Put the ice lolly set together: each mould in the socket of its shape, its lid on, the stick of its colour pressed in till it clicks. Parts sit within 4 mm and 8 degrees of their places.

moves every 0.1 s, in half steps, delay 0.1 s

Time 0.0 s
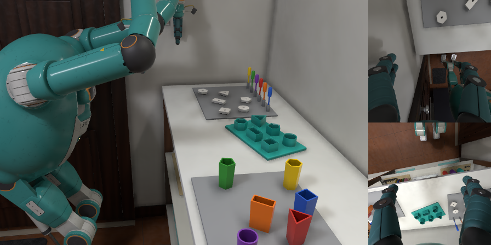C526 R468577527499600500500500600126t500425646i512574647m488574647e470552460 L494580637500600500499500400126t500575645i512426647m488426647e470554574

hold
B504499501
B513496504
B525492508
B537489512
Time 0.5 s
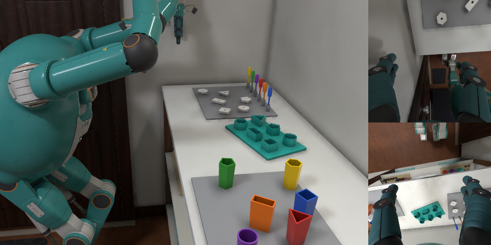C526 R473577526500600500499500600126t500425646i512574647m488574647e477552460 L497580637500600500501500400126t500575645i512426647m488426647e475554574

B548487515
B555485518
B558483519
B559483519
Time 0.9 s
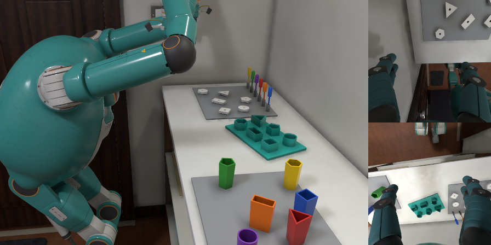C526 R497577525499600500493500600126t500425646i512574647m488574647e503552459 L516580637500600500506500400126t500575645i512426647m488426647e496554573

B558484519
B553485517
B546487515
B535490512
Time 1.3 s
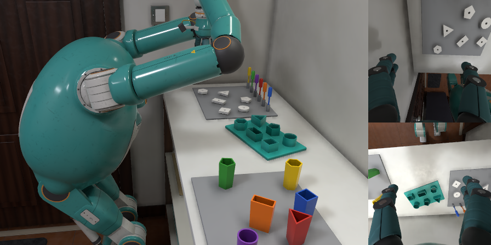C526 R522577525499600500488500599126t500425646i512574647m488574647e531552459 L535580637499600500511500401126t500575645i512426647m488426647e517554573

B523493508
B511496503
hold
hold
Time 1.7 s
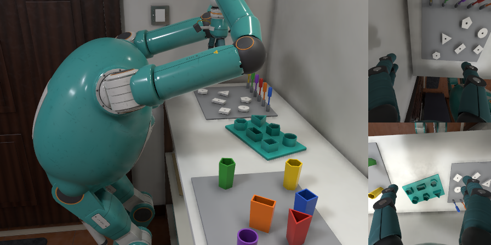C526 R528577525499600500487500599126t500425646i512574647m488574647e538552460 L539580638499600500513500401126t500575645i512426647m488426647e523554573

hold
hold
hold
hold
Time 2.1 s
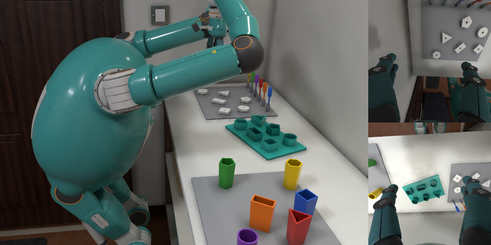C526 R527577525499600500487500599126t500425646i512574647m488574647e538552460 L539580638500600500513500401126t500575645i512426647m488426647e523554573

hold
R500498472500496500500t500501500i500499500m500499500e491484464
R503498440500492500500t500510500i500490500m500490500e481472424
R503512413500488500500t500512500i500488500m500488500e471474397
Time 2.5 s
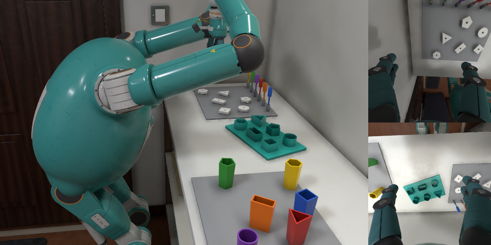C526 R528577519499600500484500599125t500428646i512570647m488570647e536549452 L539580638500600500513500401126t500575645i512426647m488426647e523554573

R502530401500486500500t500510499i500489499m500489499e459482379
R503538397500484500500t500508499i500490499m500490499e448486375
R505540398500484500500t500506500i500489500m500489500e443500382
R505540398500484500500t500506500i500488500m500488500e443518393
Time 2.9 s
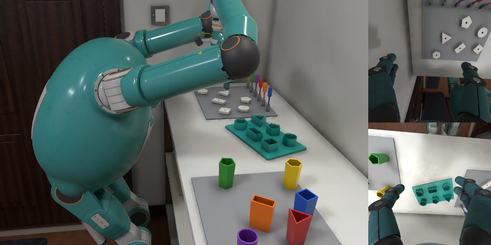C526 R528584497500600501472499596097t500441645i512555646m488555646e525547425 L539580638500600500513500401126t500575645i512426647m488426647e523554573

R503540397498484502500t500506500i500488500m500488500e442528402
R503538397498484500500t500507500i500488500m500488500
R503538399500484500500t500508500i500488500m500488500
R505538400500484500500t500509500i500495500m500495500
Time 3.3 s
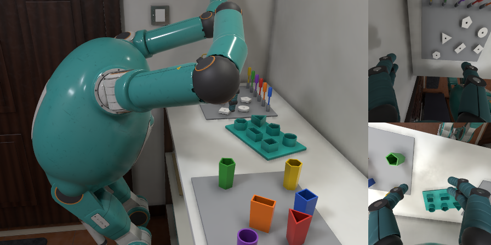C526 R529593474500600501461499592074t500449646i512540647m488540647e510553404 L539580638500600500513500401126t500575645i512426647m488426647e523554573

R505538398498484500500t500509500i500495500m500495500
R504536402498486500500t500509500i500496500m500496500
R503538410498486500500t500509500
R501538436500488500500t500503500i500496500m500496500
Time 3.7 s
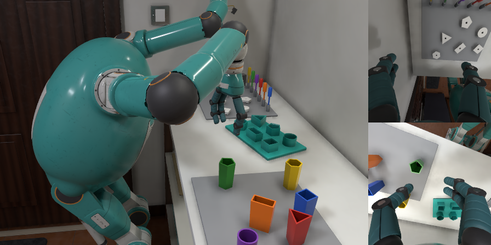C526 R530602453500600500451500587058t500460646i512535647m488535647e489555391 L539580638500600500513500401126t500575645i512426647m488426647e523554573

R501536464t500510499i500490499m500490499
R500524486498498500500t500502500i500498500m500498500
Rt500501500i500503500m500503500
hold
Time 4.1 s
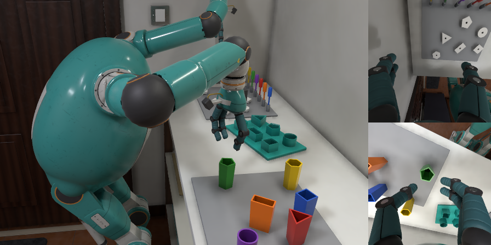C526 R530607448500600500448500586049t500465645i512531646m488531646e484555390 L539580638500600500513500401126t500575645i512426647m488426647e523554573

Ri500503500m500503500
hold
hold
R501520494
R500542488502500500500
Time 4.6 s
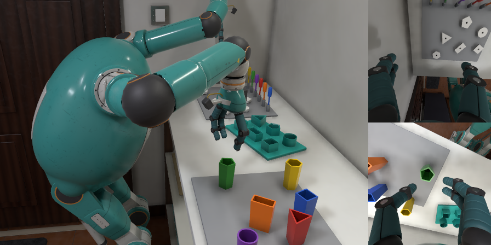C526 R530608447500600500448500586052t500465645i512534646m488534646e483555389 L539580638500600500513500401126t500575645i512426647m488426647e523554573

R500548488
R499546490
R499542492
R501536496
